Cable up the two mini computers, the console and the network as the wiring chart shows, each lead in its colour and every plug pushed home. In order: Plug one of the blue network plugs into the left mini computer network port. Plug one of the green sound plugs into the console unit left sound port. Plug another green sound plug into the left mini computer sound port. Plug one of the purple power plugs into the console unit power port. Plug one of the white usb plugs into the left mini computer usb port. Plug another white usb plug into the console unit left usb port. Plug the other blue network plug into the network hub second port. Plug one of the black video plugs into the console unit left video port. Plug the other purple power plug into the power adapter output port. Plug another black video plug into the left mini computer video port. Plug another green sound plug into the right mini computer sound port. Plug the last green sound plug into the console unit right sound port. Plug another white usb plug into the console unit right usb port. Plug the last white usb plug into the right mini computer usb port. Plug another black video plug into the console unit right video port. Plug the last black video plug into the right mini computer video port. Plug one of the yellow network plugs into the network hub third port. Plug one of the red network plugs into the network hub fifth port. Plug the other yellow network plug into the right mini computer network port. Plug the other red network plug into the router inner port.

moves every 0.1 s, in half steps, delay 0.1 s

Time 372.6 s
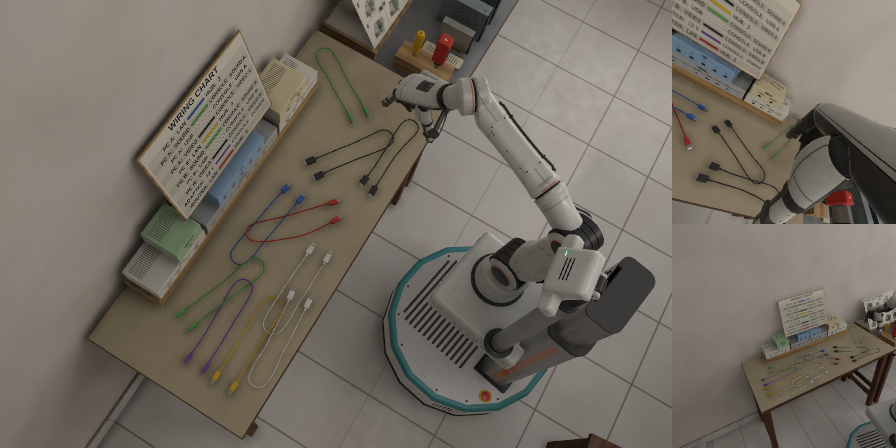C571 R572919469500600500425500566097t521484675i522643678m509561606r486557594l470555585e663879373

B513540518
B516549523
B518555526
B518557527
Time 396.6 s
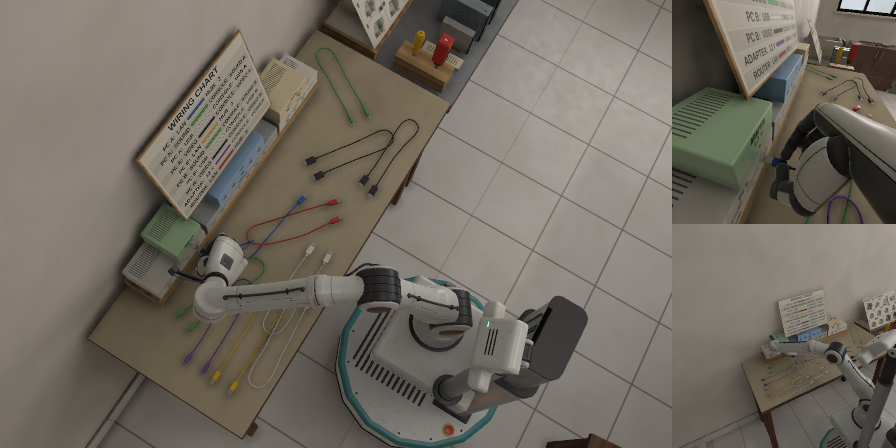C571 R436978388459587526552499585001t525550655i526579657m509564588r486561579l469559572e549899346

R497498506
R496496504
R496498504
Rt501508497i501492496m500500501
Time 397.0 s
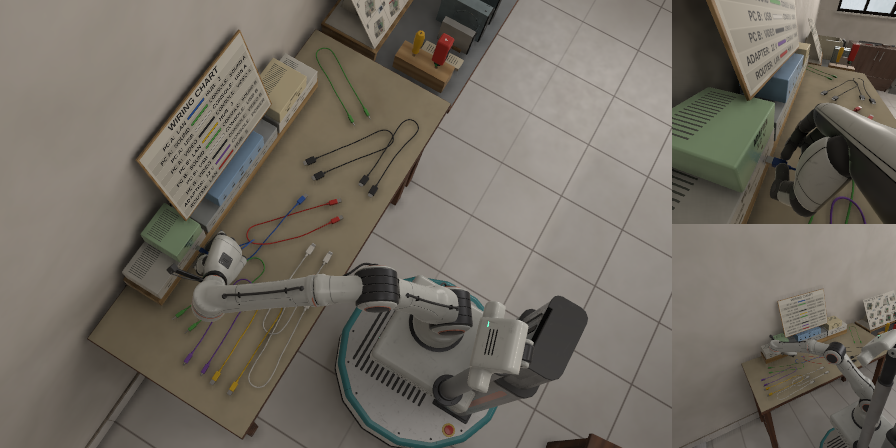C571 R435978389459588526553499585001t525550654i526579657m509564588r486561579l469559572e548900347

Rt501509496i502491495
Rt501511495i502489494
Rt502512494i502488493
Rt503514494i503487493
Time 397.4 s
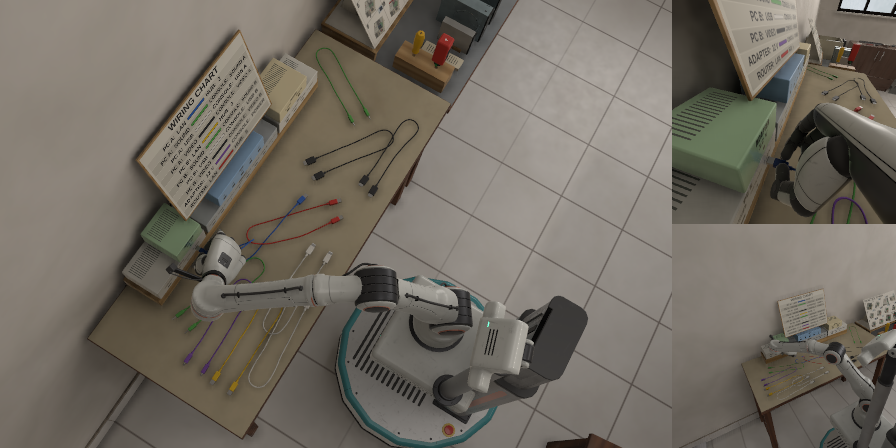C571 R435978390459588526552499585001t524550655i526579657m509564589r486561579l469559572e548900347

Ri503486492
Rt502514493
R499496504500498500500
R500496506500496500500
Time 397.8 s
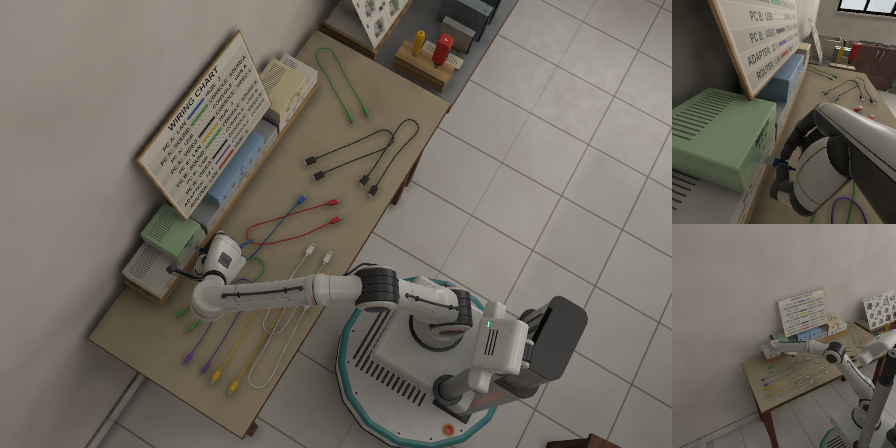C571 R435978390459587526553499585001t524550655i527579657m509564589r486561579l469559572e548900347

R502498507
hold
R500498503
R499496501
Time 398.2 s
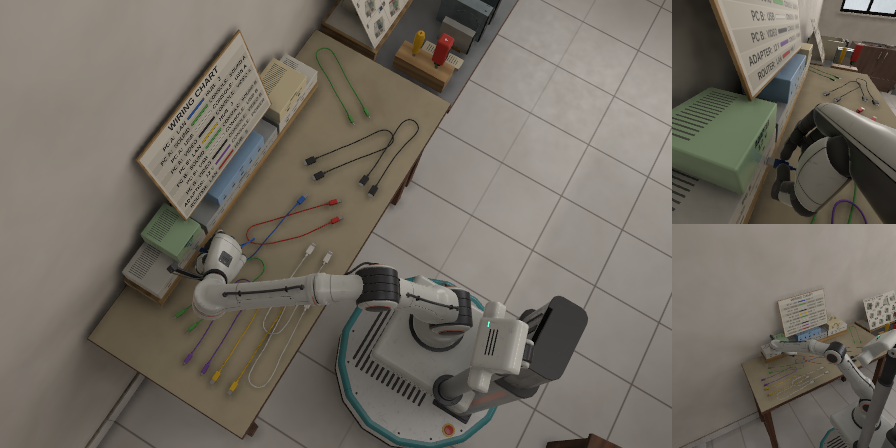C571 R435978390459588525551499586000t523550655i527579657m509564589r486561579l469559572e549900347

hold
R499496501
hold
hold
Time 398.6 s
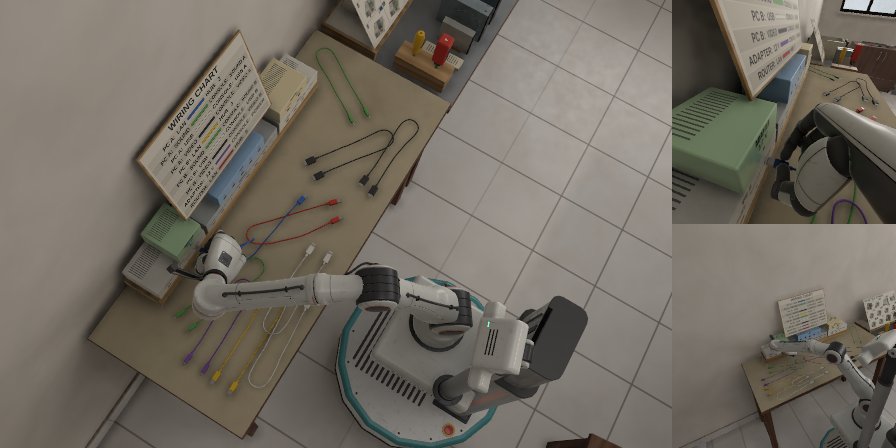C571 R435978390459588525551499586000t523550655i527579657m509564589r486561579l469559572e549900347

hold
Rt504514493
R499496501499498501500
R499494501
